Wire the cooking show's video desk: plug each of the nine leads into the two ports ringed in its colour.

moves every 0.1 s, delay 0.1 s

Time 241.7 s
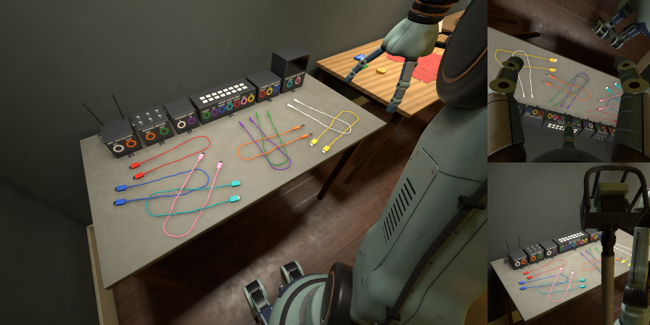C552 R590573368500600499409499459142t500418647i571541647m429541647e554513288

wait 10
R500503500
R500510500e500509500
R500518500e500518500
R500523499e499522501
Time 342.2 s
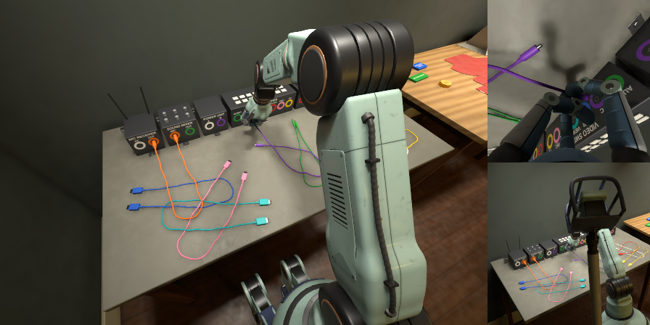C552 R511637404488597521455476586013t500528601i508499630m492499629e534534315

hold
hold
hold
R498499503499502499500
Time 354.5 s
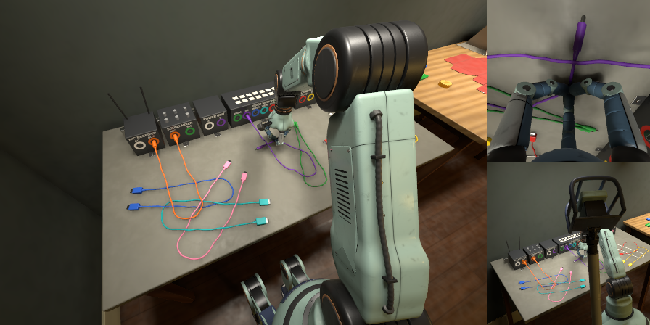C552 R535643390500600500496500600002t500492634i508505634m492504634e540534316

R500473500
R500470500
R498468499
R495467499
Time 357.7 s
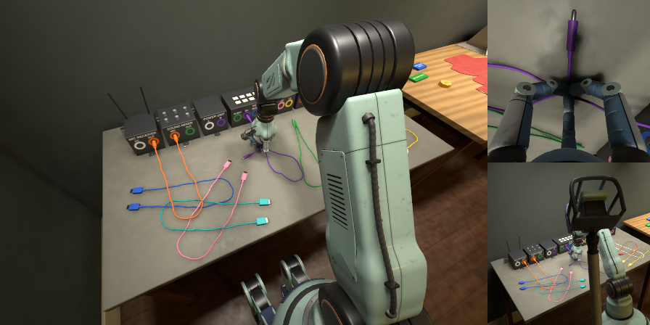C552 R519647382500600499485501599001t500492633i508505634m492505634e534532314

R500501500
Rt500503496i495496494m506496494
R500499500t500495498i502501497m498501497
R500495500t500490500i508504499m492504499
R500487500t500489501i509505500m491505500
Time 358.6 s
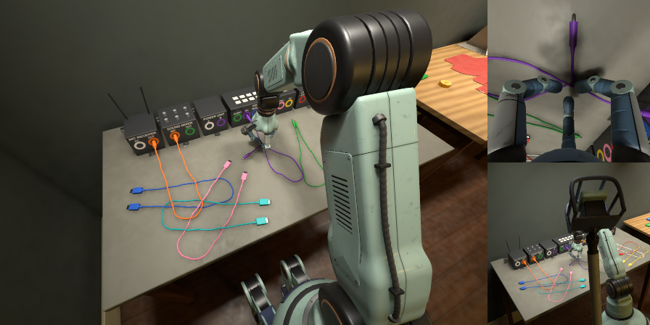C552 R519638382500600500482500598022t500480633i517509632m484509633e534529310

R495494498503475501500
R494501498503468502500
R493502498503464502500
R492502498503462503500
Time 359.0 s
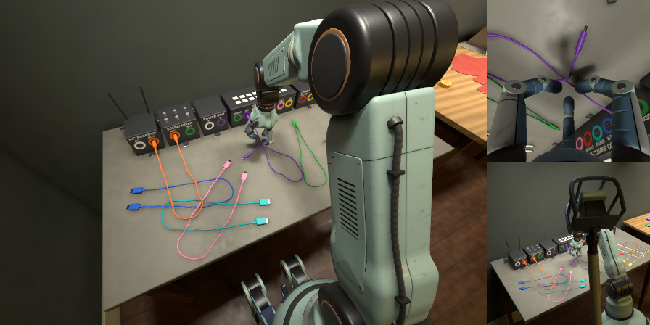C552 R517634382498600503449496586022t500481633i517510632m483510633e535526306

R493502497503463503500
R493502497503463504500
R493502498502462504500
R493503498501462504500
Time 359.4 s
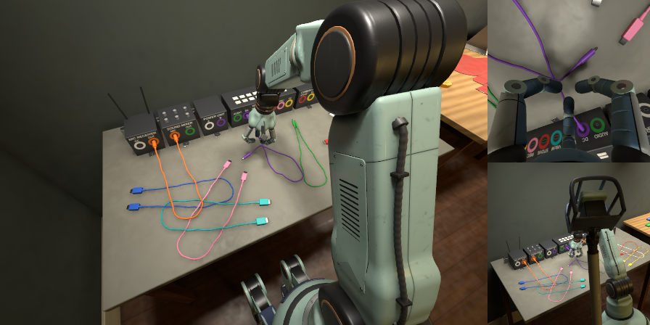C552 R514635381490599505411489544022t500481633i517510632m483510633e535525305

R492503498500462504500
R492502498500462505500
R493502498499462505500
R494502499499465504500
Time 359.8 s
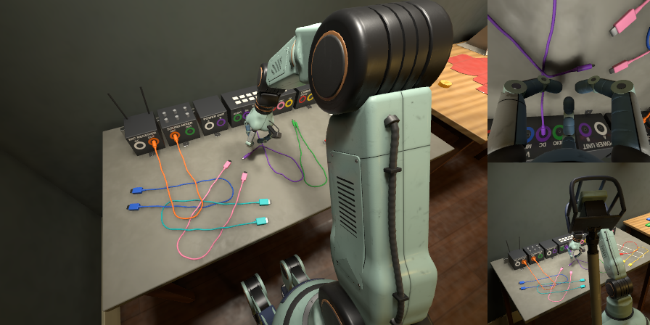C552 R510636380482598497402482489022t500481633i517510632m483510633e535527308

R494501499499470503500
R495501499499478502500
R497501500499486502500
R499501500499493501500
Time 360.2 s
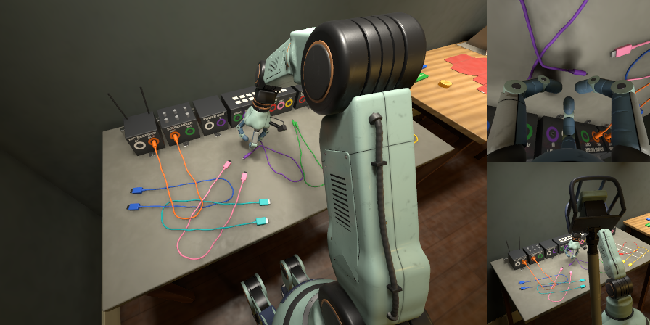C552 R507636379481597487417477449022t500481633i517510632m483510633e534531312

hold
hold
Rt500504504
Rt500514505
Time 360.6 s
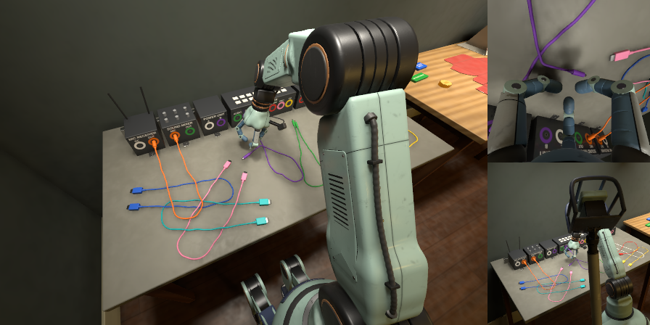C552 R507636379481597485421476444022t500481633i516510632m483510633e534532313

Rt500520496
Rt500526483
Rt500526480
Rt500523478
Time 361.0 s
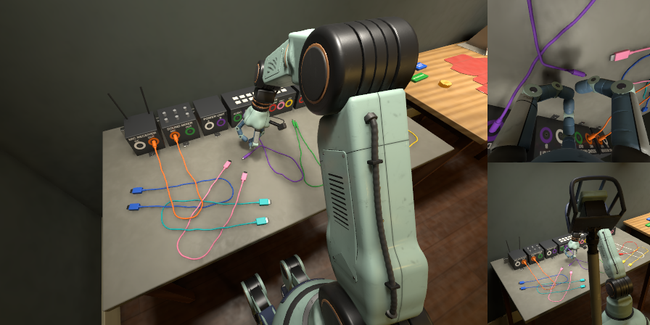C552 R507636379481597485421476444012t500505626i516510632m483510633e534532313

Rt500519480
Rt500512485
hold
hold
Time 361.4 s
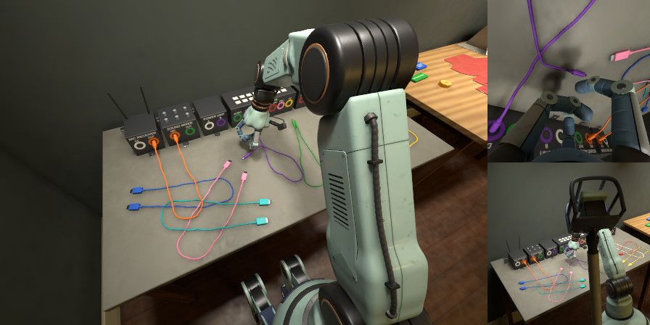C552 R507636379481597485421476444027t500527604i516510632m483510633e534532313

R500506498500498500500
R502514496501495500500
R503524495501493500500
R503529495500493500500
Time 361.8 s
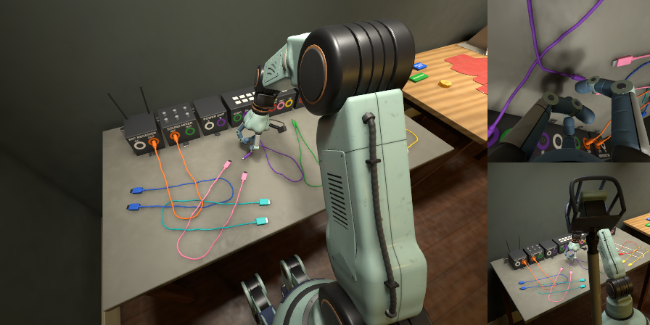C552 R508640378481597485424476440028t500528602i516510632m483510633e534533314

R501524496
R500514498
R500506500
Rt500500499
